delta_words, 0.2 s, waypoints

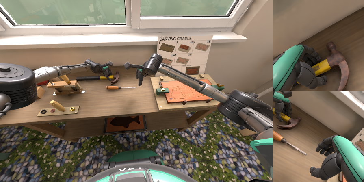R 22 408 402, -12 99 -1, -10 0 99, 46, tips 15 17 124, 21 77 125, 4 78 125, -12 78 122, -28 80 110. L -210 517 548, 20 98 1, 10 -1 -99, 45, tips 15 -17 124, 21 -77 125, 4 -77 125, -13 -78 121, -28 -80 109. Base. Head -6 44. Camera 511, 1 79 62, 100 -1 0

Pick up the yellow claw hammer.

R right 0 close 1t500500500i500500500m500500500r500500500l500500500 L left 1 tipaway 0 open 1t500501500m500500500r500500500l500500500
